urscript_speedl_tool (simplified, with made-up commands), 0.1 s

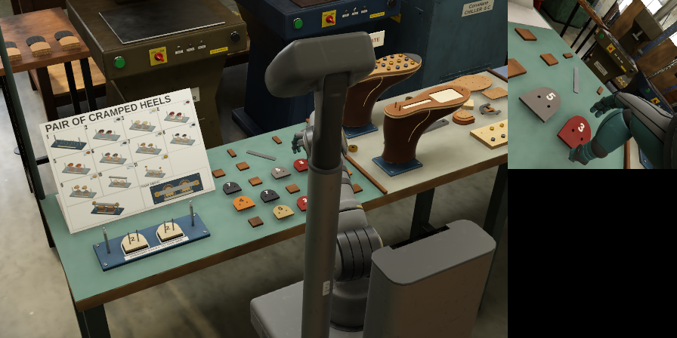R 129 1090 1570, 0 100 0, -44 0 90, 65, tips 12 0 104, 18 78 105, 3 79 105. Base. Camera 1133, -1 59 81, 100 2 0

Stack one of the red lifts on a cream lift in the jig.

speedl(in_tool([0.002, 0.001, 0.060, 0.00, 0.00, 0.00]), a=5)
rq_move(75)
set_thumb([-0.010, -0.065, 0.000])
set_index([0.000, 0.037, 0.000])
set_middle([0.000, 0.019, 0.000])
set_base([0.000, 0.000, 0.00])
